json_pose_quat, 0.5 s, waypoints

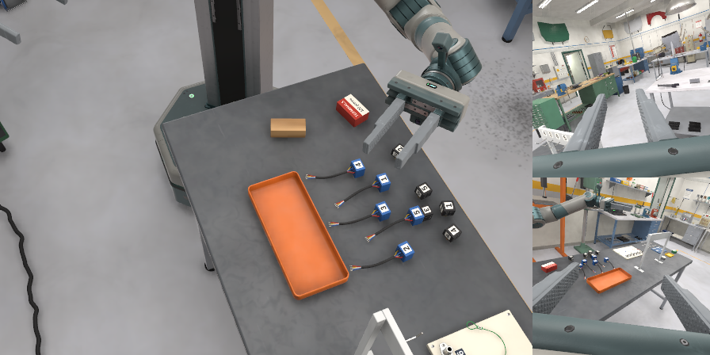R 594 -55 429, 6 97 -22, 100 -4 9, 128. L 652 655 447, 97 -23 6, -22 -97 -11, 46. Camera 1205 690 1181, -50 -22 -84, -40 92 0
{"right": {"position": [0.594, -0.055, 0.429], "rotation": [0.407, -0.546, -0.558, -0.474], "gripper": 0.128}, "left": {"position": [0.652, 0.655, 0.447], "rotation": [0.046, 0.677, -0.116, 0.725], "gripper": 0.046}}

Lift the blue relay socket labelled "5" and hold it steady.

{"right": {"rotation": [0.408, -0.545, -0.558, -0.475]}, "left": {"position": [0.765, 0.797, 0.396], "rotation": [-0.149, 0.570, 0.096, 0.802]}}
